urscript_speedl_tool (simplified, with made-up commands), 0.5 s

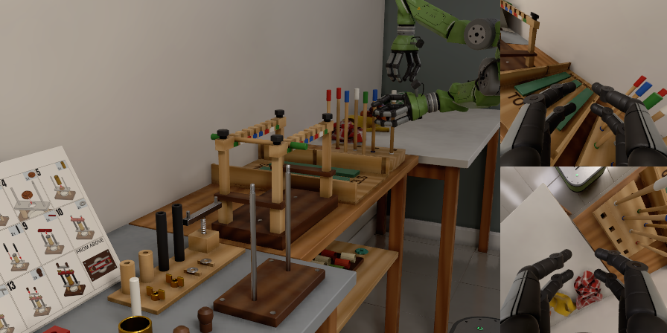R 538 264 2133, -3 100 -2, -90 -4 -44, 33, tips 18 -25 147, 18 25 147, -18 24 146, -18 -25 147. L 389 334 1834, -98 19 9, 1 -39 92, 22, tips 19 19 146, 18 -19 147, -18 -19 146, -18 19 146. Base. Camera 1301, 0 26 96, 100 2 0

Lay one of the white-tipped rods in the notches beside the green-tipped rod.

right: speedl(in_tool([0.000, 0.000, 0.000, 0.00, 0.00, 0.00]), a=5)
right: rq_move(189)
right: set_thumb([0.000, 0.000, 0.000])
right: set_index([0.000, 0.000, 0.000])
right: set_middle([0.000, 0.000, 0.000])
right: set_ring([0.000, 0.000, 0.000])
left: speedl(in_tool([-0.126, 0.081, -0.135, -0.50, 0.11, 0.49]), a=5)
left: rq_move(208)
left: set_thumb([0.000, 0.003, 0.000])
left: set_index([0.000, 0.000, 0.000])
left: set_middle([0.000, 0.000, 0.000])
left: set_ring([0.000, 0.000, 0.000])
set_base([0.000, 0.000, 0.000])
